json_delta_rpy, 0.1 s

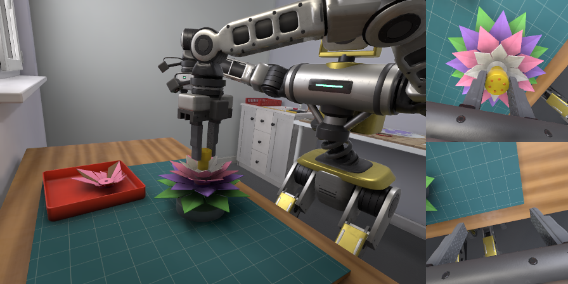R 371 -282 943, 0 0 -100, -12 -99 0, 97. L 480 -57 902, 0 0 -100, -99 -14 0, 32. Base. Camera 768 326 1057, -61 -75 -26, -79 61 7

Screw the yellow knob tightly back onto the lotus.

{"left": {"position": {"x": 0.2, "y": 0.0, "z": -1.5}, "rotation": {"roll": 0.0, "pitch": 0.0, "yaw": 0.4}, "grip": 0.01}}
